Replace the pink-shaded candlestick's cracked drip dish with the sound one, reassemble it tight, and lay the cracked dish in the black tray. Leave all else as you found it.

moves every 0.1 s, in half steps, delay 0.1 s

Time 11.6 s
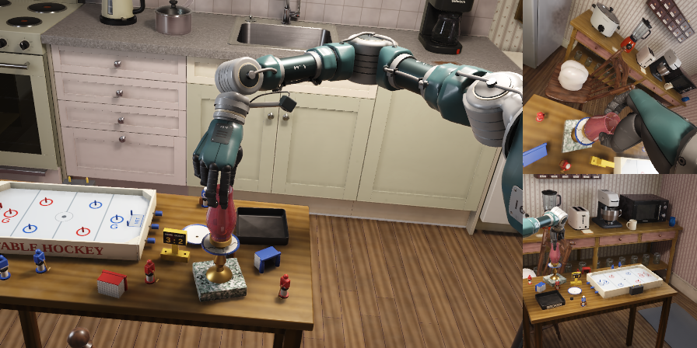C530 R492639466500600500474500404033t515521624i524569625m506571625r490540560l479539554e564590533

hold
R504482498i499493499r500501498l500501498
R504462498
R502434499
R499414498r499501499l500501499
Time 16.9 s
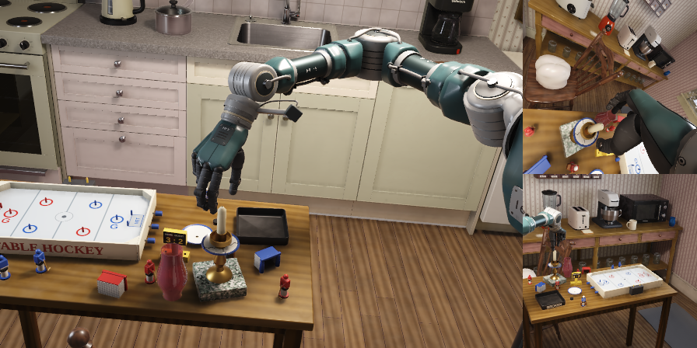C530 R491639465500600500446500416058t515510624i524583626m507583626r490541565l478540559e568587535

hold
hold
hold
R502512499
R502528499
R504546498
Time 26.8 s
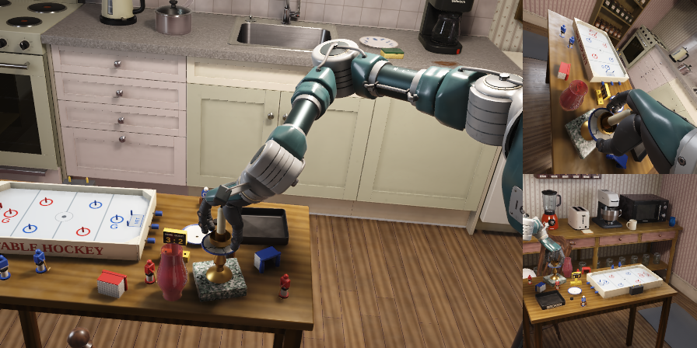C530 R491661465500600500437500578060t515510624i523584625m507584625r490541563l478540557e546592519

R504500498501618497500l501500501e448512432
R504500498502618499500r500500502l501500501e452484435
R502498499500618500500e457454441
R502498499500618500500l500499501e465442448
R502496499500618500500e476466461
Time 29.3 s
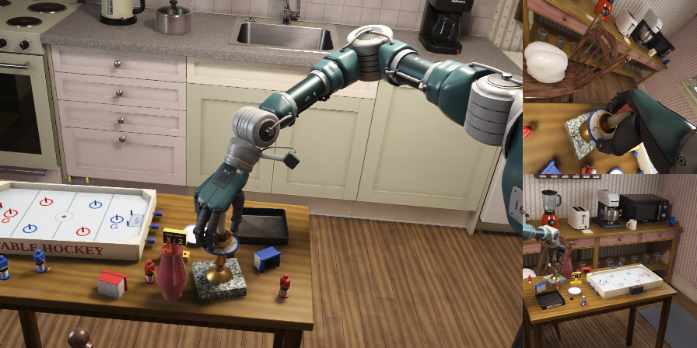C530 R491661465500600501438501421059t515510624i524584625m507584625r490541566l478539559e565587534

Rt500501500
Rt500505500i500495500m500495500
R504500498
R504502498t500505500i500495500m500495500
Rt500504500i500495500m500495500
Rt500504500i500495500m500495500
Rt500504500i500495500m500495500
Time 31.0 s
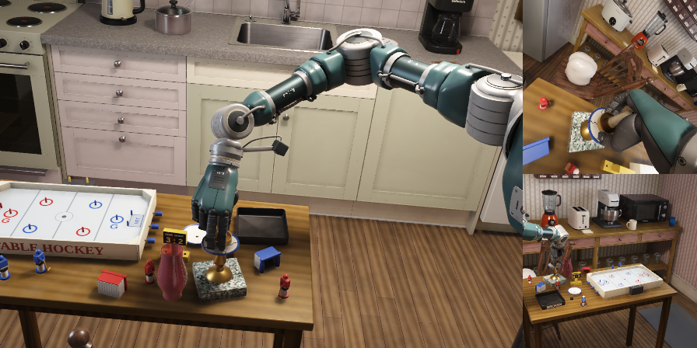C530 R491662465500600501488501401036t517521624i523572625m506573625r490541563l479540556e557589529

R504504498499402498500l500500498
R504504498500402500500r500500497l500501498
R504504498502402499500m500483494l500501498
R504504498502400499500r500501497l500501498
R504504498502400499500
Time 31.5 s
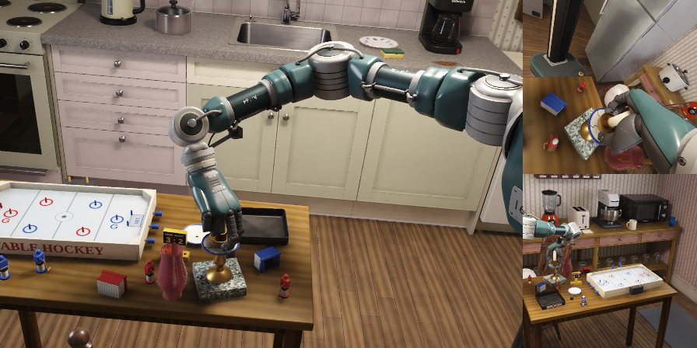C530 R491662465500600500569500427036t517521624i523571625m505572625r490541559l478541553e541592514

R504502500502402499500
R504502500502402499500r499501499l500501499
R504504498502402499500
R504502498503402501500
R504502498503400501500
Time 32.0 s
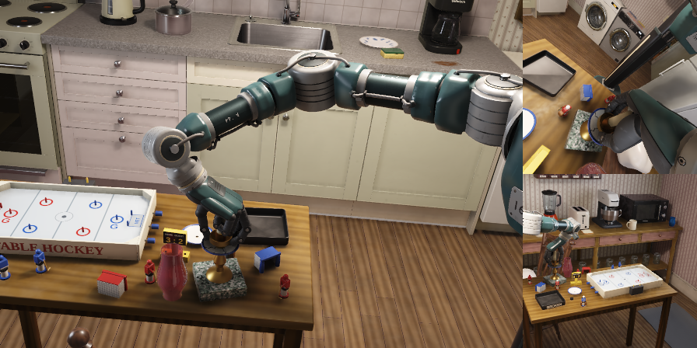C530 R491662465500600499599500516036t518521624i523571625m505572625r490542556l478542551e531592500

R504502498502400499500
R504504498502402499500
R502504499502402499500
R503502501501402502500
R504502500501400502500
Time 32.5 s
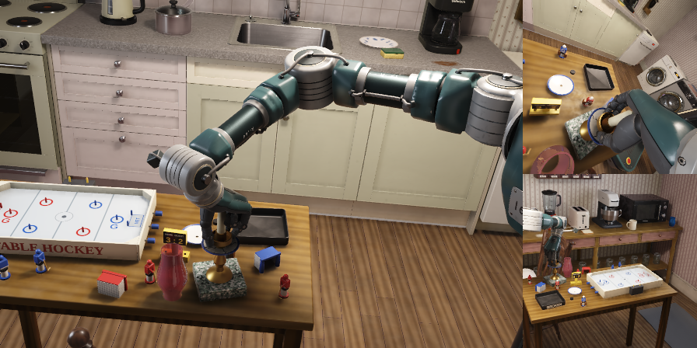C530 R491662466501600499558500582036t518521624i523571625m505572625r490542556l478542551e531590499

R502502499500400500500
R502502499502402499500
R504502498501402502500
R504502498501402502500
R504502498500402500500
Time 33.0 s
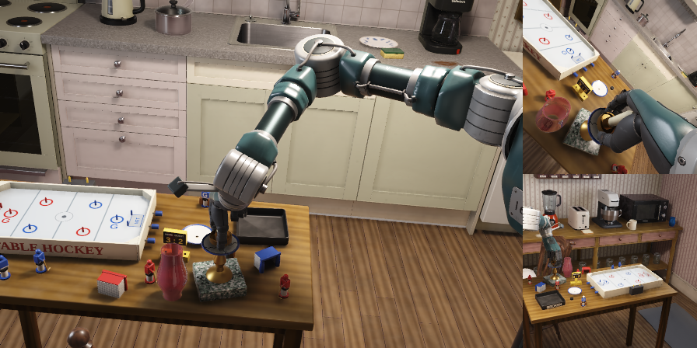C530 R491662466501600500473501596035t518521624i523571625m505572625r490542556l478542551e536587508

R504502498500402500500
R504502498500400500500
R504502498500400500500
R504504498500402500500
R504504500499402503500
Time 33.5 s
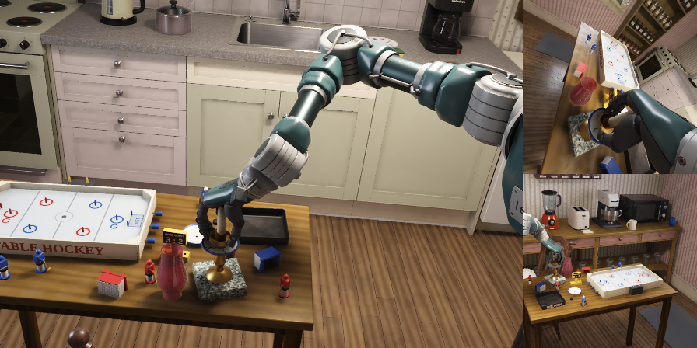C530 R491662466503600501409502540035t518521624i523572625m505572625r490542556l478542551e551586524

R504502500498402501500
R504502500500410500500
R502504499501422502500
R502504499499440503500
R503502501499460503500
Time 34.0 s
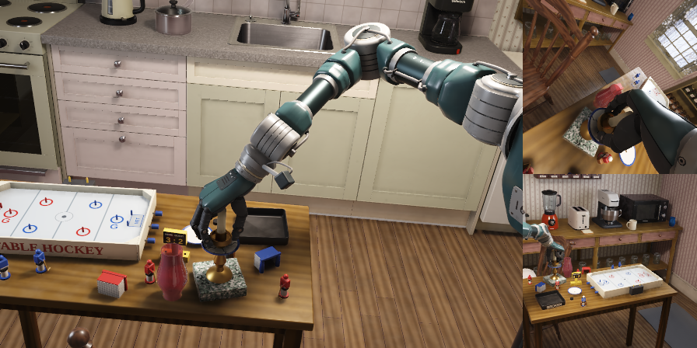C530 R491662465502600503408503461035t518521624i523572625m505572625r490542556l478542551e564586533

R500502500500478500500
hold
hold
hold
R502500499
R502494499
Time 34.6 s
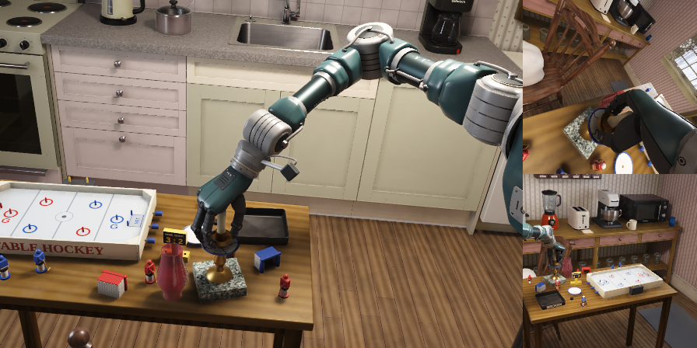C530 R491662465501600503417502444035t518521624i523572625m505572625r490542556l478542551e565586533

R502490499
R502486499
R502484499
hold
R503498496
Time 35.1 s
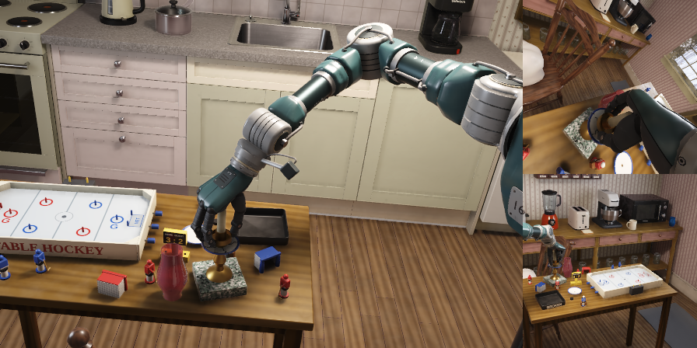C530 R491662466502600503417503444036t518521624i523572625m505572625r490542556l478542551e565586534

hold
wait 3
Rt503536486r500501499
R502494499t501521495i499490498m500490497
R502490499498502501500t500502500i500499500m500499500r500499500
R503488501498510501500t500499500i500501500m500501500r500499500
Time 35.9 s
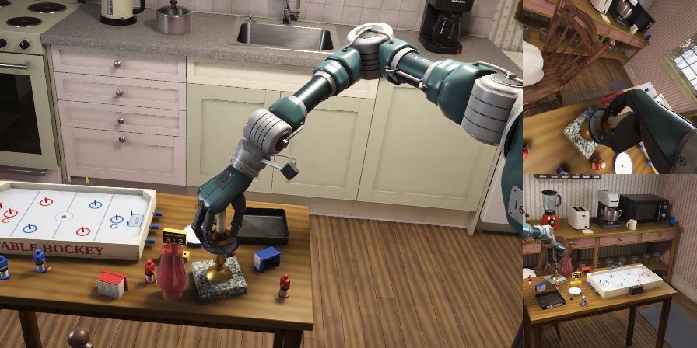C530 R491662466501600502417502444036t517521624i523572625m505572625r490543556l478542551e566586534

R503490501499520503500t500499500i500501500m500501500
R504496500501536502500t500499500i500502500m500502500
R504500498500558500500t500498500i500503500m500502500
R504500498498576501500t499493500i500508500m500508500r500500503l500499501
R502500499498590501500t499491500i500510500m501511500r500499503l501498505
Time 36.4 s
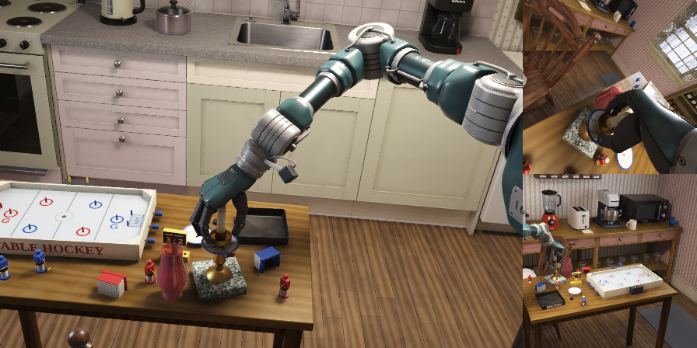C530 R491660466500600502405501468042t517518625i524575626m505575626r490542556l478542551e565586533

R501500497498600501500t499493500i500507500m501508500r500499507l500499503
R501500497498608501500t499497500m501502500l501498505e425502448
R502500499498616501500l501499504
R502500499497618499500r500500502e420502428
R504500498499618498500r500500502
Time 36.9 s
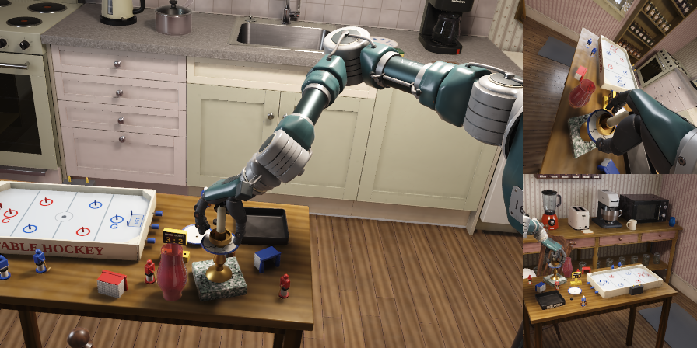C530 R491660466499600499417500556059t516510625i524583626m506584626r490541563l478539557e549587523

R502498499501618497500r500500502l500500502
R504500500501618497500l500500501
R504502500499618498500e455498437
R504502500499618498500
R502496499499618498500e469462451
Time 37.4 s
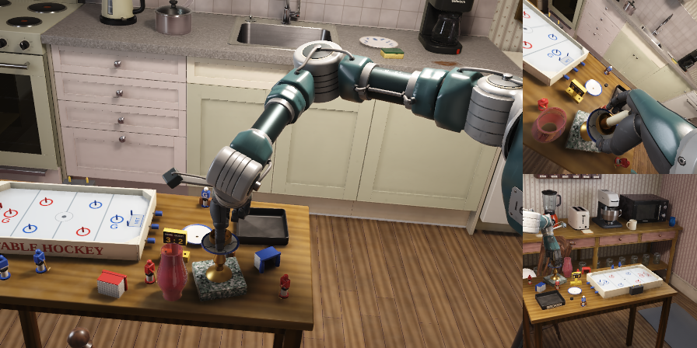C530 R491661466499600500508500600059t515510625i524583626m506583626r490541566l478539559e534589505

R504498500497618499500e477466462
R500494500498618501500
R503502501497618499500
R502500499498618501500
R504500500498618501500e515512530
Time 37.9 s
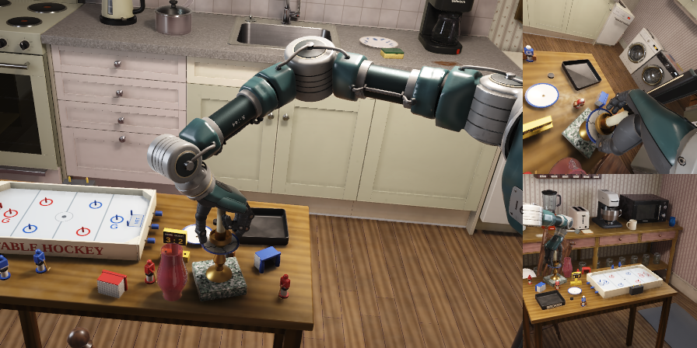C530 R491660466499600500591501540059t515510625i524583626m506583626r490541566l479539559e530586498

R504498500498616501500
R502498499498616501500
R502498499498618501500
R504500500498618501500
R504498500496616502500
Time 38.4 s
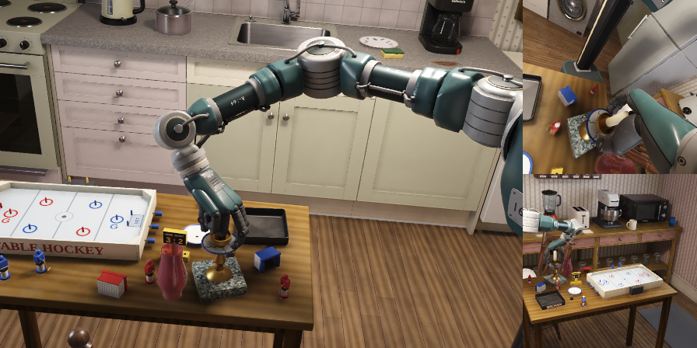C530 R491660466500600500579501439059t515510625i524583626m506583626r490541566l479539559e538588511

R504498498496616502500
R504498498498614501500
R504498498499610503500
R504498496497598504500
R504498496497584504500
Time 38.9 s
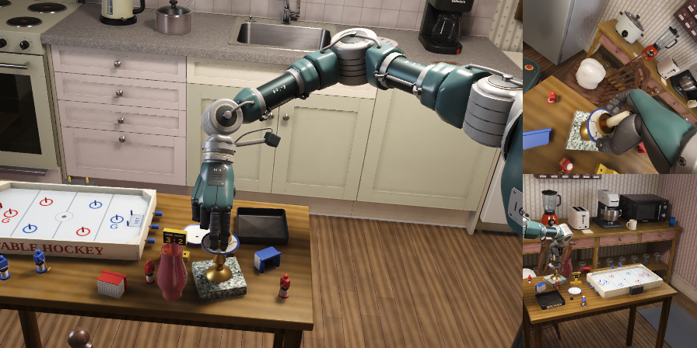C530 R491661466501600501487501401059t515510625i524583626m506583626r490541566l479539559e557588529

R504498496499564503500
R503496496498544501500
R503496496498526501500
R503498496
hold
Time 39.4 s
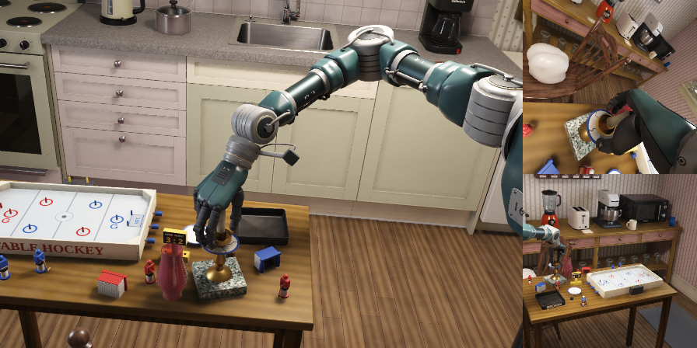C530 R491660466500600500439499421059t515510625i524583626m506583626r490541566l479539559e566587534

hold
Rt500501500i500499500m500498500
R504502498t500505500i500495500m500495500
R504504498m500495500
R502504499i500495500m500494500
R502502499t499504500i500495500m500494500
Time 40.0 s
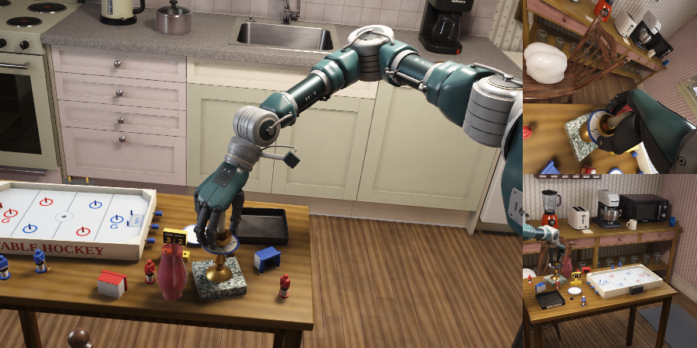C530 R491661465499600500438499421050t516514625i524579626m506579626r490541566l479539559e566587534

Rt499504500i500495500m500494500
Rt500504500i500495500m500494500
Rt500504500i500494500m500494500
Rt500500499i500494500m500499499
R504500498500492500500i500494500
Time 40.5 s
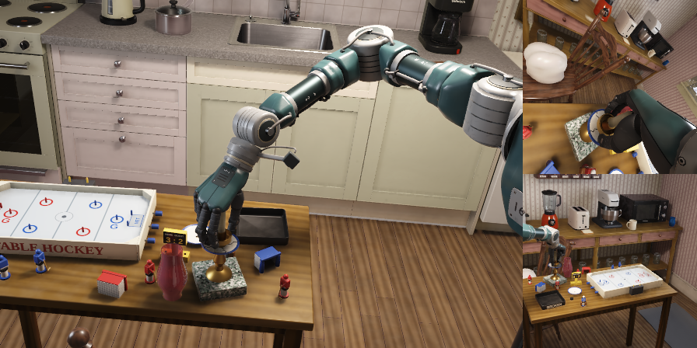C530 R491661465499600500438499421040t515517625i524572626m506572626r490541566l479539559e565587534

R504504498500482500500t501510499i500495499m500493498
R503506501502464499500t502526495i499488497m500486496r500500497l500500498
R503506501502444499500t503537489i498483494m500481493l501500497
R503506501502426499500t503540486i497481494m499480492r500500497
R504506500503412501500r500500497l501501497
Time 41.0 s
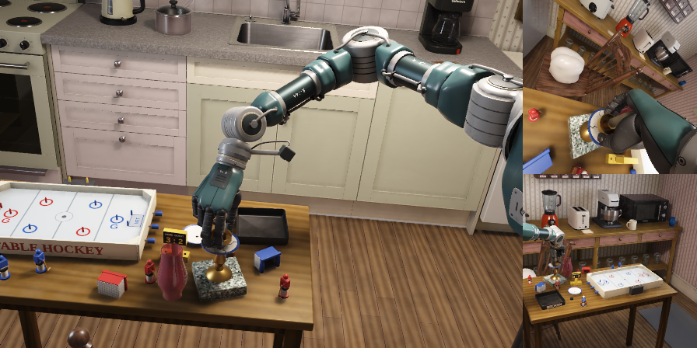C530 R491662465500600500473500404035t517520624i524569625m506571625r490541563l479539557e560588531

R504504500503404501500
R503504501502402499500r500500497l500500498
R503504501502402499500r500501497l500500498
R503504501502402499500
R504504500502402499500m501481493r500501497l500501498
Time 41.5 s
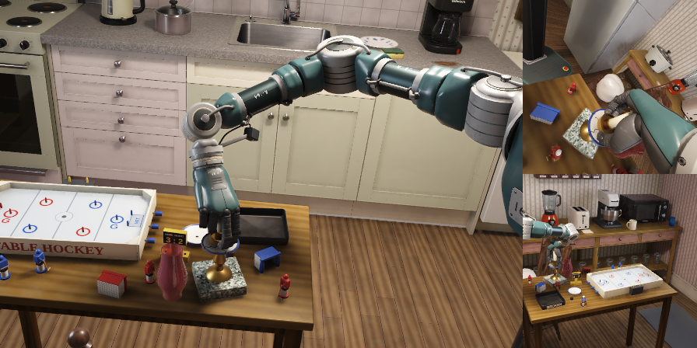C530 R492661466499600499556500417035t518520624i523569625m504570625r490541559l479540553e545591518

R504504498502402499500
R504504498503402501500
R504502498503402501500r500501499l500501499
R504502500503402501500
R502504499503402501500
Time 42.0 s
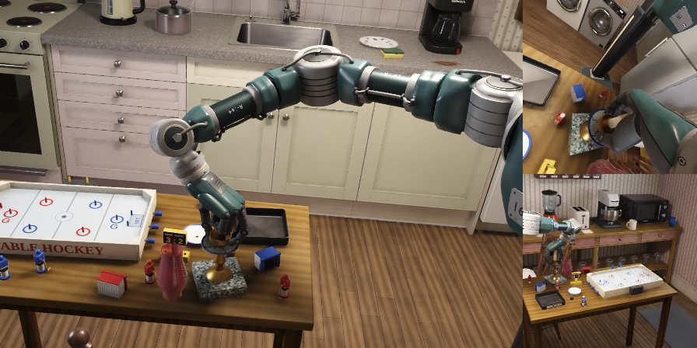C530 R492661466499600498598501482035t519520624i523569625m505570625r490542557l478541552e535592506

R502502499504400500500
R502502499504400500500
R502502499502402499500
R503502496502402499500
R503502496503400501500
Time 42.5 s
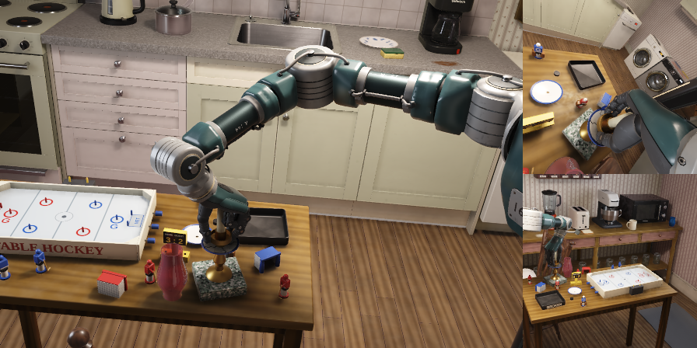C530 R491661467500600498577501564035t520520624i523569625m505569625r490542557l478542551e531590500

R503502496503402501500
R503502496501402502500
R501502497501404502500
R502502499503404501500
R504504498502404499500
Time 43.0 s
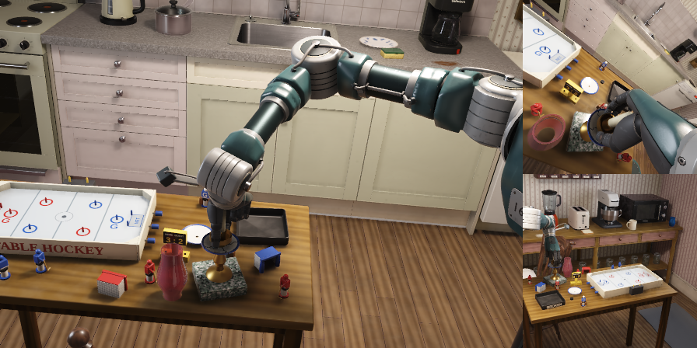C530 R491662467500600499500501600035t520520624i523569625m505570625r490542557l478542551e533587504

R503504496500404500500
R503502496501404502500
R503502496501404502500
R504504498501404502500
R504504498501402502500
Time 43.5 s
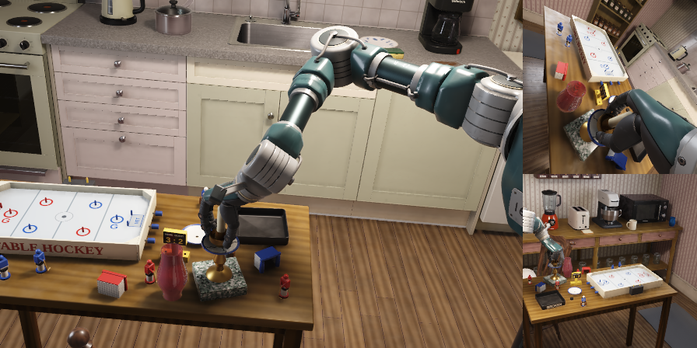C530 R490662466501600500419500559034t520520624i523569625m505570625r490542557l478542551e547585521

R505502497503402501500
R505504497503402501500
R505504497501402502500
R506504499501410502500
R504502500501424502500
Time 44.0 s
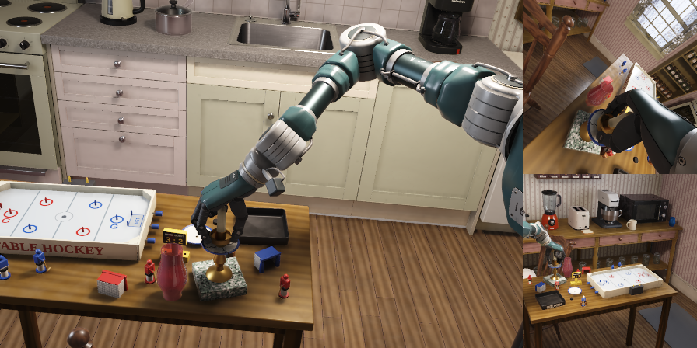C530 R490662466500600502401500484034t520520624i523569625m505570625r490542557l478542551e561586531

R504502500501444502500
R503504501498462501500
R503504501498478501500
hold
hold
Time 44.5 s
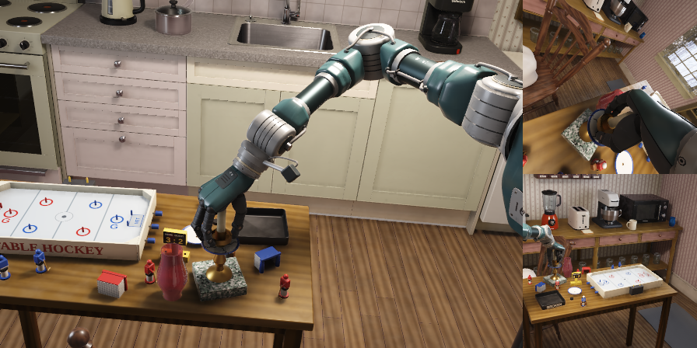C530 R491662466499600501415500448034t520520624i523569625m505570625r490542557l478542551e566586534

hold
R502500499
R502496499
R502490499
R502486499t499537487r500501499l500500499
R502484499t499536487i498482494
Rt500538486i498481494
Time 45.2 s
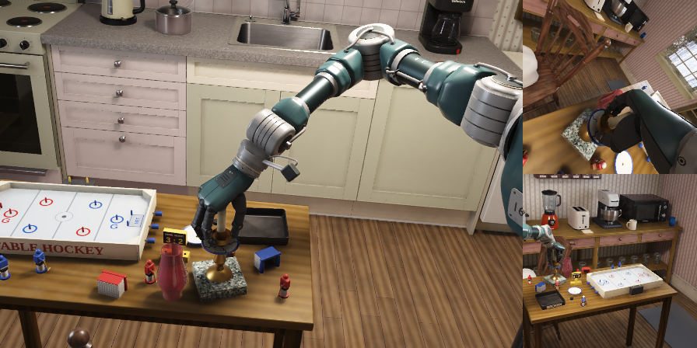C530 R491661466500600502414500448035t520520624i523570625m505570625r490543556l478542551e566586534

R503498496m500480492
hold
hold
hold
hold
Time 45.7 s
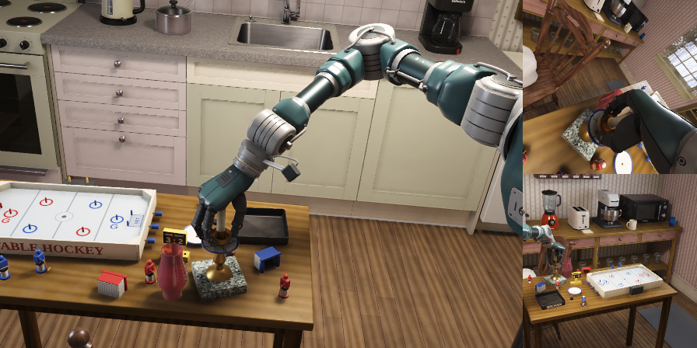C530 R491662466499600501414500448034t519520624i524569625m505570626r490543556l478542551e566586534

hold
R502494499500502500500t500522494i499490497m500488496
R503490501500506500500t500502500i500499500m500499500
R503490501500516500500t500499500i500501500m500501500
R504492498500530500500t500499500i500501500m500501500
R504496498500552500500t500499500i499502500m500502500
R502500499499572498500t500498500i499502500
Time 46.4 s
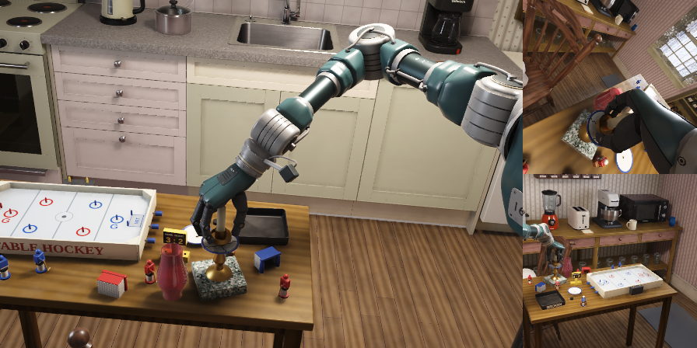C530 R491660466499600501407500463039t518518625i524571626m505573626r490543556l478542551e566586534

R502502499497592499500t499494500i499508500m500507499r500499502l500499501
R502500499498604501500t498491500i500513500m501512499r500498506l501498505
R502500499500612500500t497493500i500510500r500498504l501499504
R500498500499616498500t498497500m501504500r500497505l501499506e411494430
R502500499499616498500t498500500r500498504
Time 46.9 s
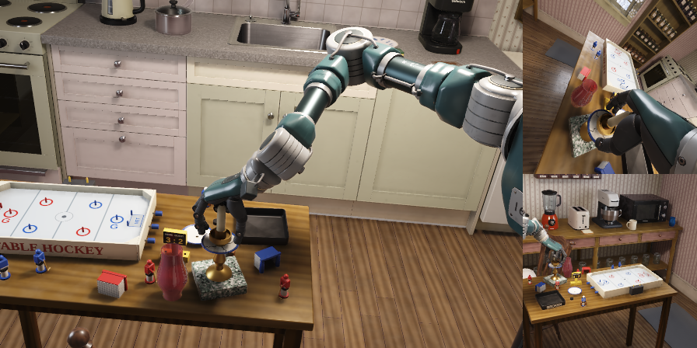C530 R491660466500600500413500549060t516510625i524584626m506585625r490541560l478540555e553587526

R502498499500616500500l500499504
R504500500502618499500l500500502
R503500501501618497500r500500502
R504502498499616498500e454496436
R504502500499616498500r500501501e462470441
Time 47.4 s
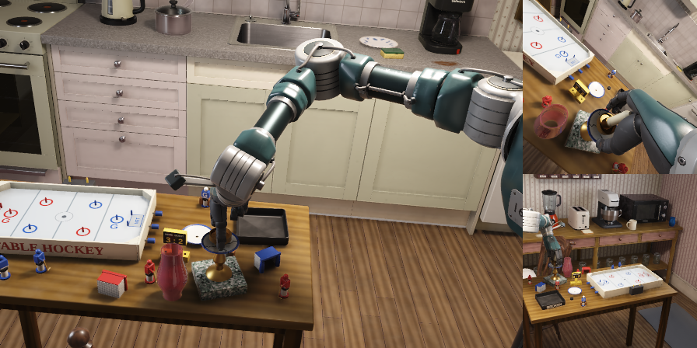C530 R491660466500600500510500600059t515510625i523584626m506584626r490539565l478539559e533588504

R502496499500618500500r500501501e472476453
R503498501500618500500
R503502501500616500500e490502485
R503498501498614501500
R502496499499614503500
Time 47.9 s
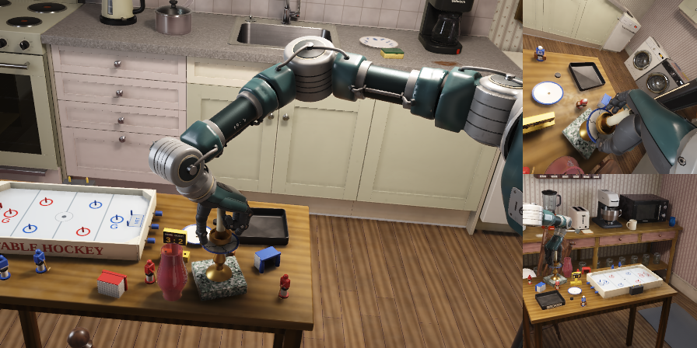C530 R491660466500600501587500549059t515510625i523584626m506584626r490540566l478539559e529585497

R504500500500616500500
R504500500498616501500e524510544
R504500498498616501500
R504498500498616501500
R504498500498616501500
